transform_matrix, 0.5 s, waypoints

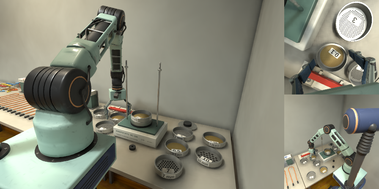R 562 139 24, 0 0 -100, -63 78 0, 126. Base. Camera -240 -299 465, 90 31 -31, 33 -94 2
matrix: -0.780 -0.626 -0.005 0.562 -0.626 0.780 -0.001 0.139 0.004 0.002 -1.000 0.024; gripper: 0.126
base: 0.000 0.000 0.000

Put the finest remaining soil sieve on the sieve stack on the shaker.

matrix: -0.780 -0.626 -0.004 0.562 -0.626 0.780 -0.001 0.139 0.004 0.002 -1.000 0.024; gripper: 0.095
